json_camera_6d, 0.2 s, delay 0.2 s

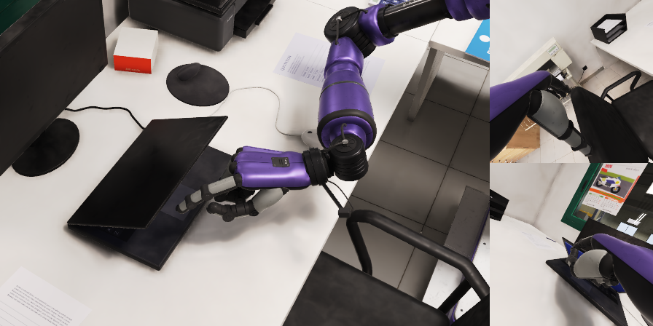R -58 132 1782, -61 63 47, -78 -41 -46, 0, tips 57 137 166, 50 193 212, 9 70 112, -17 66 102, -39 66 95. L 625 158 1359, -6 65 75, 44 -66 61, 168, tips 26 18 216, 37 -182 218, 7 -183 219, -22 -184 213, -49 -181 180. Camera 1511, 7 -65 -75
{"right": {"position": [-0.058, 0.132, 1.782], "rotation": [0.100, 0.655, -0.749, -0.784, -0.412, -0.464], "gripper": 0.000, "thumb": [0.057, 0.137, 0.166], "index": [0.050, 0.193, 0.212], "middle": [0.009, 0.070, 0.112], "ring": [-0.017, 0.066, 0.102], "little": [-0.039, 0.066, 0.095]}, "left": {"position": [0.625, 0.158, 1.359], "rotation": [-0.895, -0.373, 0.246, 0.442, -0.659, 0.609], "gripper": 0.168, "thumb": [0.026, 0.018, 0.216], "index": [0.037, -0.182, 0.218], "middle": [0.007, -0.183, 0.219], "ring": [-0.022, -0.184, 0.213], "little": [-0.049, -0.181, 0.180]}}

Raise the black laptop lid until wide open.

{"right": {"position": [-0.103, 0.127, 1.803], "rotation": [0.107, 0.652, -0.751, -0.759, -0.434, -0.485], "gripper": 0.000, "thumb": [0.057, 0.137, 0.166], "index": [0.050, 0.193, 0.212], "middle": [0.009, 0.070, 0.112], "ring": [-0.017, 0.066, 0.103], "little": [-0.038, 0.066, 0.095]}, "left": {"position": [0.625, 0.158, 1.359], "rotation": [-0.895, -0.373, 0.247, 0.442, -0.659, 0.609], "gripper": 0.168, "thumb": [0.026, 0.018, 0.216], "index": [0.037, -0.182, 0.218], "middle": [0.007, -0.183, 0.219], "ring": [-0.022, -0.184, 0.213], "little": [-0.049, -0.181, 0.180]}}
